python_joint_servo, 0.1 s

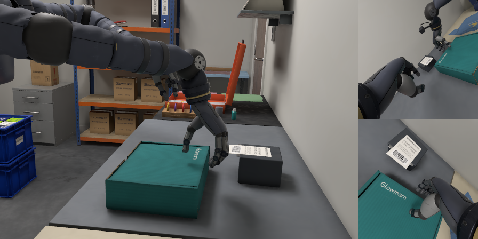R joints 81 1 -95 44 75 -69 49, 663 -2 96, -35 2 -94, 94 -4 -35, 55, tips 15 11 124, 21 82 126, 4 82 125, -13 83 122, -27 84 110. L joints 107 76 -127 113 71 -8 15, 546 275 191, 35 -24 -91, -75 51 -42, 14, tips 15 -26 124, 15 -67 125, 6 -43 74, -10 -40 66, -22 -39 60. Torso joints 719. Base. Camera 708 -820 386, -12 96 -24, 99 13 3
right.servo_j([1.419, 0.021, -1.650, 0.767, 1.306, -1.208, 0.861])
right.gripper.move(0.055)
right.move_thumb(0.015, 0.011, 0.124)
right.move_index(0.021, 0.082, 0.126)
right.move_middle(0.004, 0.082, 0.125)
right.move_ring(-0.013, 0.083, 0.122)
right.move_little(-0.027, 0.084, 0.110)
left.servo_j([1.862, 1.333, -2.216, 1.975, 1.236, -0.133, 0.268])
left.gripper.move(0.014)
left.move_thumb(0.015, -0.026, 0.124)
left.move_index(0.015, -0.067, 0.125)
left.move_middle(0.006, -0.043, 0.074)
left.move_ring(-0.010, -0.040, 0.066)
left.move_little(-0.022, -0.039, 0.060)
torso.move(0.719)
base.move(0.000, 0.000, 0.000)

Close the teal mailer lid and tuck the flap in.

right.servo_j([1.400, 0.056, -1.667, 0.859, 1.266, -1.195, 0.938])
right.move_thumb(0.015, 0.012, 0.124)
right.move_middle(0.004, 0.081, 0.125)
right.move_little(-0.027, 0.083, 0.109)
left.servo_j([1.864, 1.333, -2.220, 1.975, 1.241, -0.131, 0.263])
left.gripper.move(0.010)
left.move_thumb(0.015, -0.031, 0.123)
left.move_index(0.016, -0.063, 0.124)
left.move_middle(0.006, -0.043, 0.073)
left.move_ring(-0.010, -0.040, 0.065)
left.move_little(-0.021, -0.039, 0.059)
